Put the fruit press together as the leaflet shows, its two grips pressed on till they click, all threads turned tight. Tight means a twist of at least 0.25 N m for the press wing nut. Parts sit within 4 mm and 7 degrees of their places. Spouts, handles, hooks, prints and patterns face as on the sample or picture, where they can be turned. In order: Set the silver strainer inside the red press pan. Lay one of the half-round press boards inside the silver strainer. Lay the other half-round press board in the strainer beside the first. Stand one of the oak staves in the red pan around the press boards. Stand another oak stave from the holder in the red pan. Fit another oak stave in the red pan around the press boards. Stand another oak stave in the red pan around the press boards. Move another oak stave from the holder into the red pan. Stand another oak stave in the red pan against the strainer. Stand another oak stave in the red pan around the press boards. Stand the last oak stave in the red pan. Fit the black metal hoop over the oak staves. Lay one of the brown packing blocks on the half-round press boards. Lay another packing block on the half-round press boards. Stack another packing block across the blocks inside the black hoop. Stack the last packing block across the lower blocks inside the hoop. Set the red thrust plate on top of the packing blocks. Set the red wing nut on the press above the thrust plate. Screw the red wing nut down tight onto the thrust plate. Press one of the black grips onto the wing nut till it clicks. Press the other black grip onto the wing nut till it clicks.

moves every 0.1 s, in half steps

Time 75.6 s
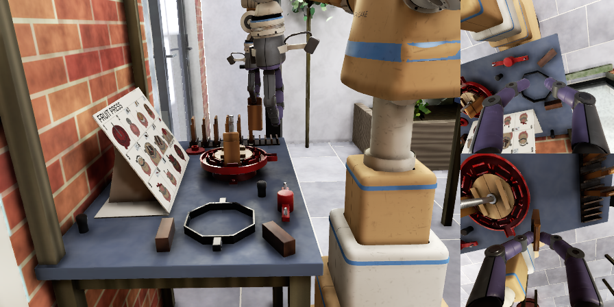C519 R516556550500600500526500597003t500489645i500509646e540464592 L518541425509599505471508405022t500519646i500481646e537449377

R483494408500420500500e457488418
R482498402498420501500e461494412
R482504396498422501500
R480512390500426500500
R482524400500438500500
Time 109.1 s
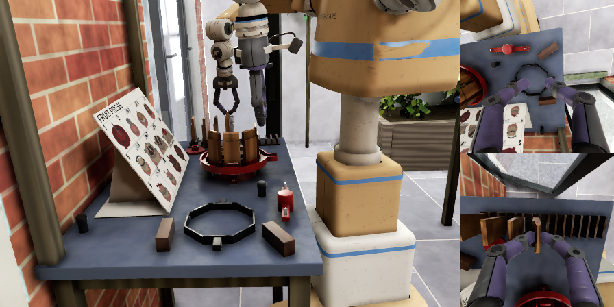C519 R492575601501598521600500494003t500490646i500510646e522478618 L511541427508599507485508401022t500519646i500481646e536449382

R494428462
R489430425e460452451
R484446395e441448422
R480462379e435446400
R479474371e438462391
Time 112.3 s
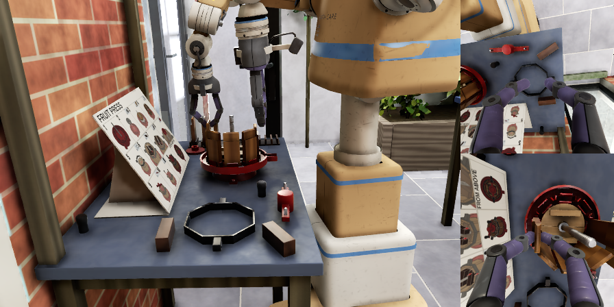C519 R479568526502598521600499494003t500490646i500510646e501471551 L511541427508599507485508401022t500519646i500481646e536449382

R503508503
R503508503
R503508503
R503508501
R503508501
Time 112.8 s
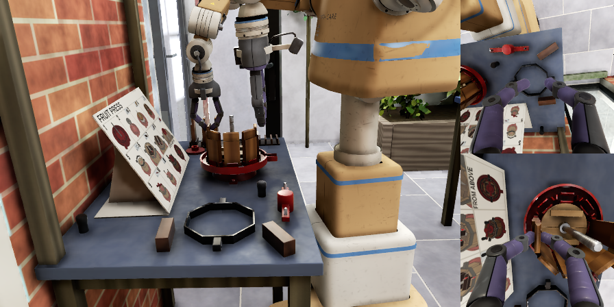C519 R479571526502598521600499494003t500490646i500510646e501473550 L511541427508599507485508401022t500519646i500481646e536449382

R501506502
R501508504
R503506503
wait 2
Rt500512495i500482492
R503498501t500504498i500493497
R503496501t500499500i500501500
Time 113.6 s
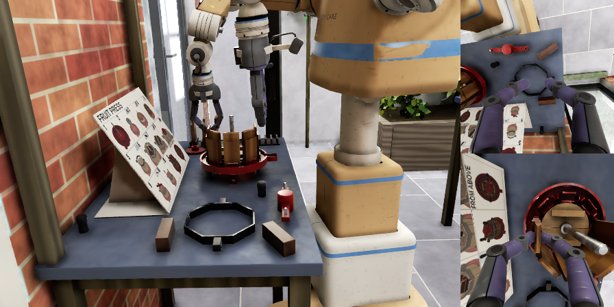C519 R478573526502598521600499494004t500490646i500510646e500475550 L511541427508599507485508401022t500519646i500481646e536449382

R503492503t500497500i500503500
R504472505t500496500i500504500
R503452514t500499500i500501500
R504446550t500495500i500505500
R505454594
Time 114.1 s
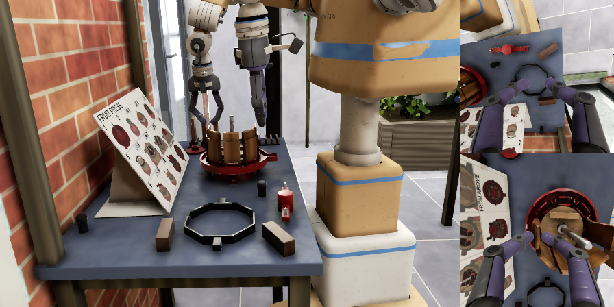C519 R479565529502598521600499494012t500486646i500514647e501469555 L511541426508599507485508401022t500519646i500481646e536449382

R507470621t500496500
R506482630500498500500e511476609
R508492629e518480600
R507498628
R506502626
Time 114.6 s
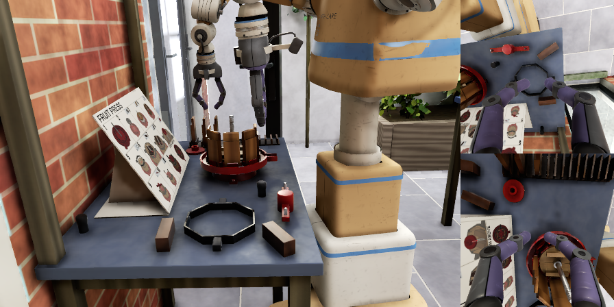C519 R479561561501598520600500495020t500482646i500518647e504463584 L511541427508599507485508401022t500519646i500481646e536449382

R507506628
R506512630501500502500
R506516626e540526585
R506522613
R506528596
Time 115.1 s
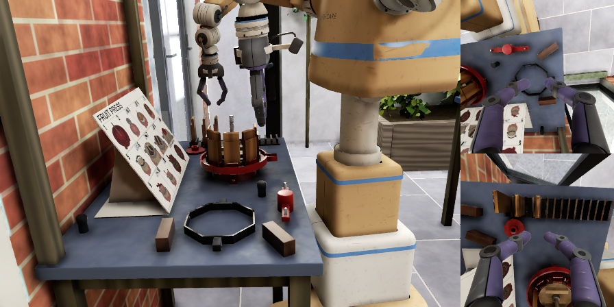C519 R480565593501598520600500495020t500482646i500518647e514467607 L511541427508599507485508401022t500519646i500481646e536449382

R504530563e516534532
R503528537e507534519
R503516514
hold
hold
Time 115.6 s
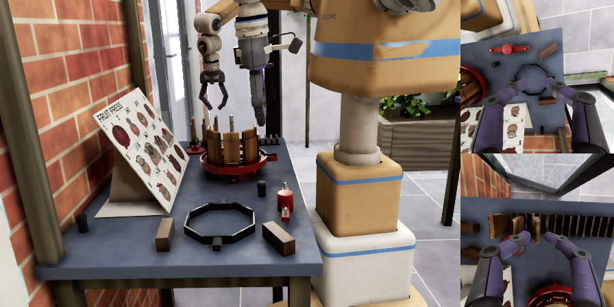C519 R481571602501598520600500495020t500482646i500518647e517472612 L511541427508599507485508401022t500519646i500481646e536449382

hold
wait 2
R503496497
R502496495
hold
hold
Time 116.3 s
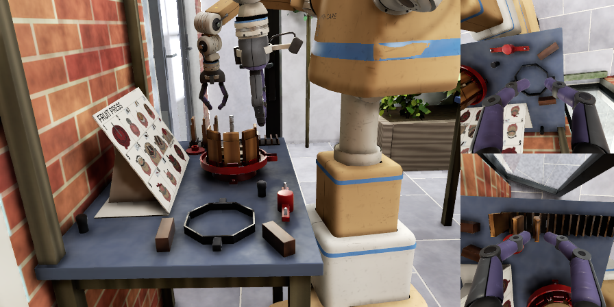C519 R481571602501598520600500495020t500482646i500518647e517472612 L511541427508599507485508401022t500519646i500481646e536449382

hold
R504512499
R504528499
R502538499e489536493
R502538499e493544498
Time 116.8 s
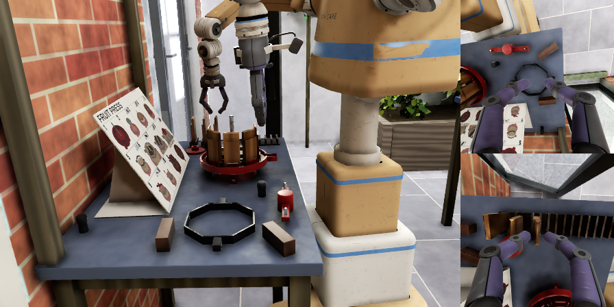C519 R481576602501598520600500495020t500482646i500518647e516476611 L511541427508599507485508401022t500519646i500481646e536449382

R504532499e495540498
R504522499t500505500i500495500e497528497
R502512499
R502504499t500505500i500495500
Rt500505500i500495500
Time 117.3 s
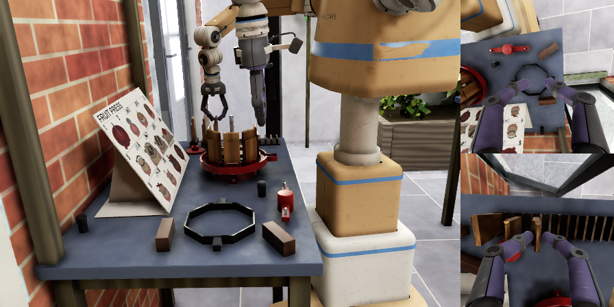C519 R481582602501598520600500495011t500487646i500514647e516482612 L511541427508599507485508401022t500519646i500481646e536449382

Rt500505500i500495500
Rt500505500i500495500
Rt500503498i500494497
R504494499t500508496i500486493
R504482499t500513493i500478489
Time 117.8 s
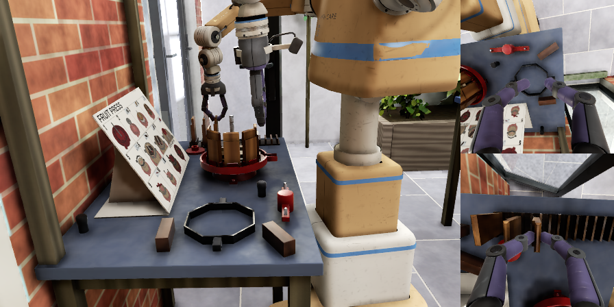C519 R481582602501598520600500495004t500490646i500510646e516482612 L511541427508599507485508401022t500519646i500481646e536449382

R502466499t500514493i500479489
R502448499t500515493i500479489
R504434494500506500500
R517428466497530503500e504460499
R529430436494556507500e498454490
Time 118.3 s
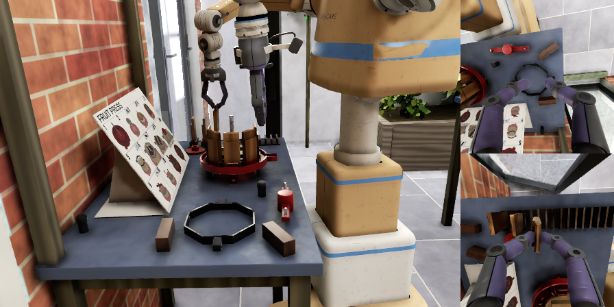C519 R483568597501598518598502482003t500490645i500510646e518475614 L511541427508599507485508401022t500519646i500481646e536449382

R537448418490574508500e493454481
R539464415489582506500e488474479
R536478420491582504500e489476481
R536484425491584504500e489484481
R532488432490584502500e490494485
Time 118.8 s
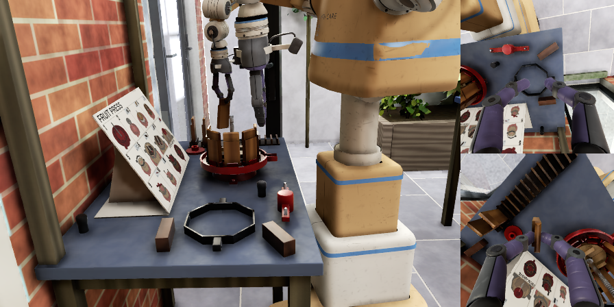C519 R491561577505600509563503422003t500490645i500510646e516467610 L511541427508599507485508401022t500519646i500481646e536449382

R531490435491586499500e489504489
R530492433491586499500e489506489
R531496435492584496500e489508487
R529496436493584494500
R532496430493586492500
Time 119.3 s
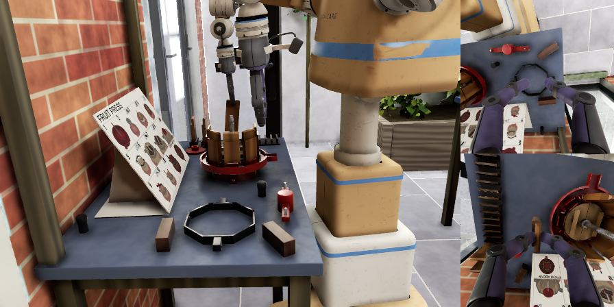C519 R499560560510599497493497400003t500490645i500510646e514468607 L511541427508599507485508401022t500519646i500481646e536449382

R536500425495584491500
R538504419496582489500
R539510415496578489500
R537514418496570489500e473520457
R529520440496550491500
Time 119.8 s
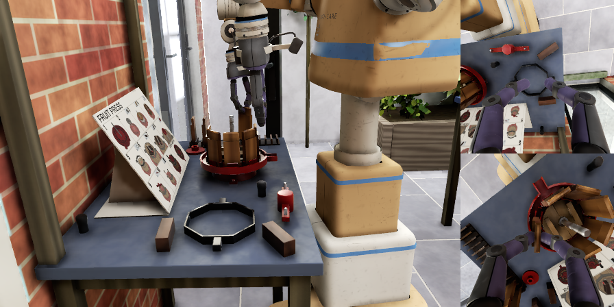C519 R508562540513598487433499425003t500490645i500510646e508473599 L511541427508599507485508401022t500519646i500481646e536449382

R519524465497534493500
R509516484499518496500
hold
hold
hold
hold
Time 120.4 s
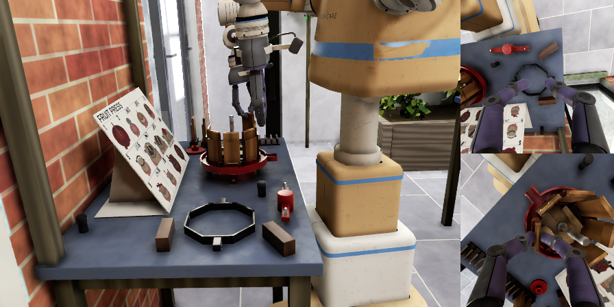C519 R509565537514598484426500433003t500490645i500510646e506476596 L511541427508599507485508401022t500519646i500481646e536449382

R503498501
R503498503
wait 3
R503498501
R503502501
R503506501
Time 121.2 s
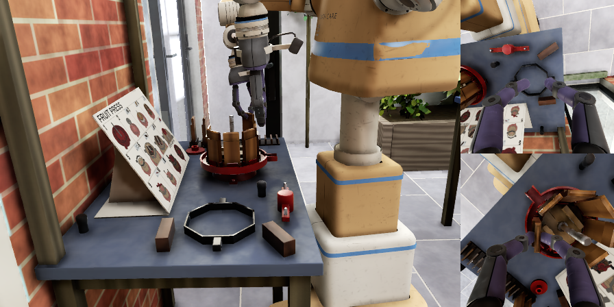C519 R509566537514598484426500433003t500490645i500510646e506476597 L511541427508599507485508401022t500519646i500481646e536449382

R503510501498500501500
R503510501
R503510501
R503508501501500502500
R503510501
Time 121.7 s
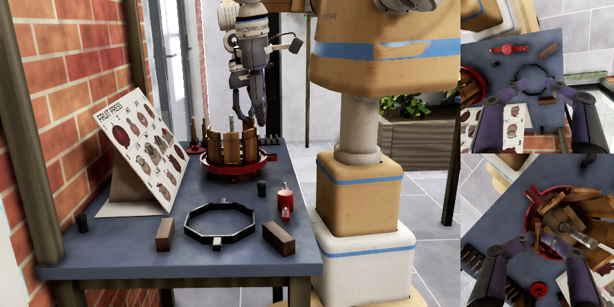C519 R509569537514598484426499433003t500490645i500510646e506479597 L511541427508599507485508401022t500519646i500481646e536449382

R502510499
R502510499
R502508499
R503508501
R503508501
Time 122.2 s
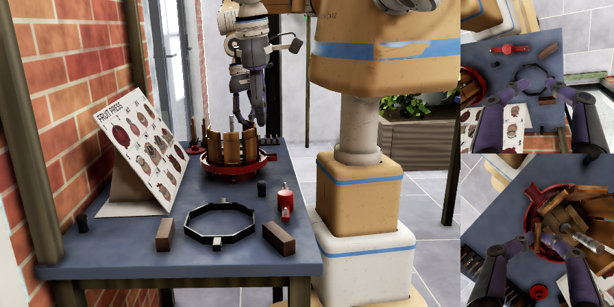C519 R509572537513598484426499433003t500490645i500510646e506481597 L511541427508599507485508401022t500519646i500481646e536449382

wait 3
Rt500511495i500484493
Rt500504499i500494498
R502496499t500499500i500501500
R503492501t500497500i500503500
R501472502500498500500t500495500i500504500
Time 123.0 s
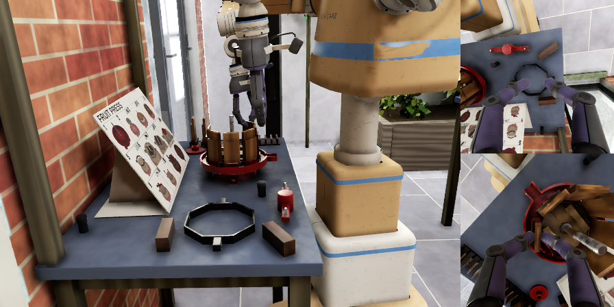C519 R509572537513598484426499433008t500488646i500512647e506481597 L511541427508599507485508401022t500519646i500481646e536449382

R497450510499490503500t500500499i500499500
R479446540498466507500t500496500i500504500
R460456575498442511500t500496500i500504500e532460546
R449470592497426514500e536468546
R448482590497420514500t500498500e532478539
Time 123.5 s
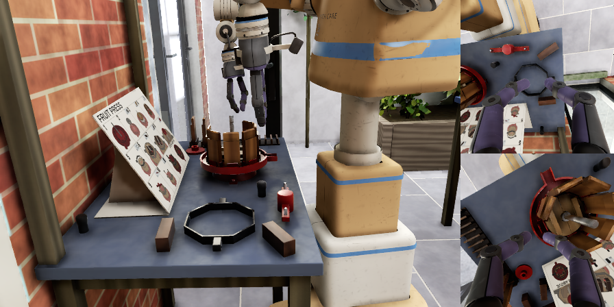C519 R502562550511598486454493412018t500483646i500517647e512472606 L511541427508599507485508401022t500519646i500481646e536449382

R454492581497418516500t500499500
R459494573499418515500i500501500
R461496568501416515500
R462498563501414515500
R464500563500414513500e506492504
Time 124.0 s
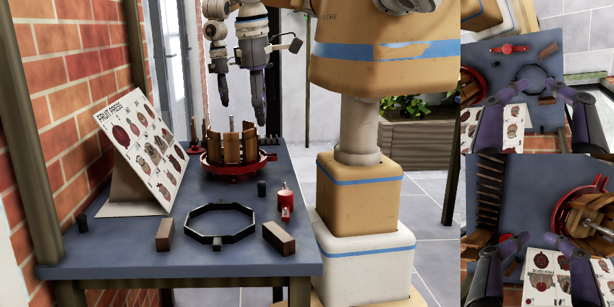C519 R490561569507599491525489404020t500482646i500518647e518470612 L511541427508599507485508401022t500519646i500481646e536449382

R466502564502416512500e505488502
R464502565504418511500
R461504568504416511500
R455508574504414509500e499512503
R453514580504418509500e496516500
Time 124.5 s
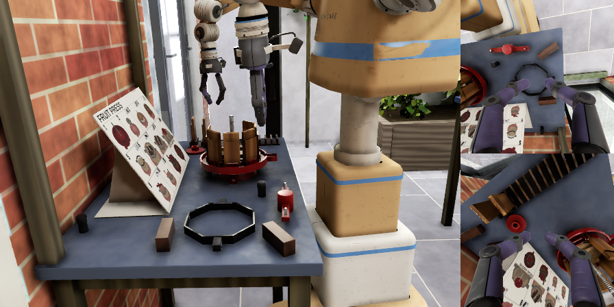C519 R479563586503600496584495446020t500482646i500518647e520469614 L511541427508599507485508401022t500519646i500481646e536449382

R454522581505424507500e490524495
R458526576507434506500e486528492
R470528552504452505500e486532492
R484528532503468503500
R495516510
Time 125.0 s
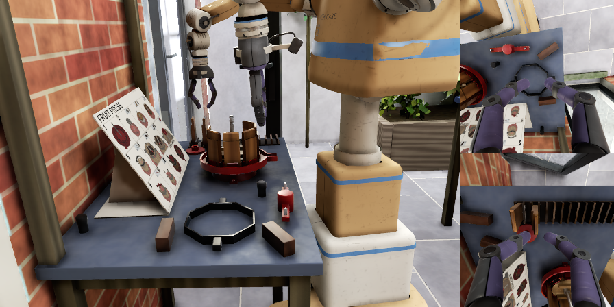C519 R470570603501600499600499493020t500482646i500518647e518476613 L511541427508599507485508401022t500519646i500481646e536449382

R501504502501494502500
R501498497501498502500
hold
R503498497
R503512497
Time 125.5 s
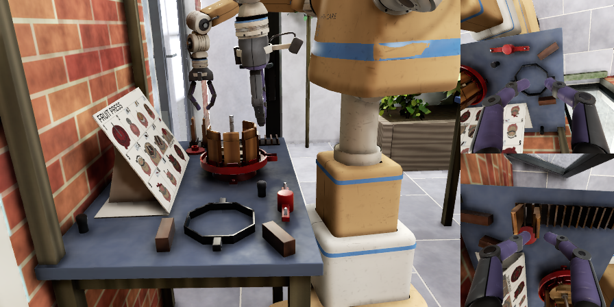C519 R469571603500600500600500495020t500482646i500518647e517476613 L511541427508599507485508401022t500519646i500481646e536449382

R503528497500502500500e492530495
R503536497
R503538497
R503532497
R503524497501500502500t500504500i500495500
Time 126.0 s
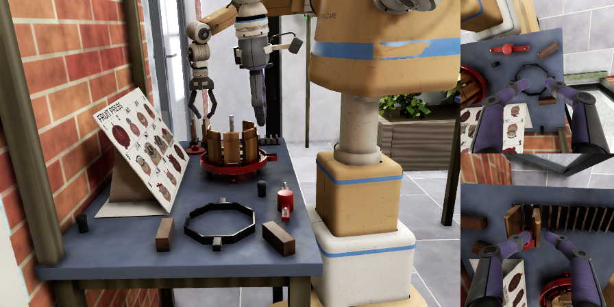C519 R469580602500600500600500495020t500482646i500518647e516483612 L511541427508599507485508401022t500519646i500481646e536449382

R504512499
R502502499t500504500i500495500
Rt500504500i500495500
Rt500504500i500495500
Rt500504500i500495500
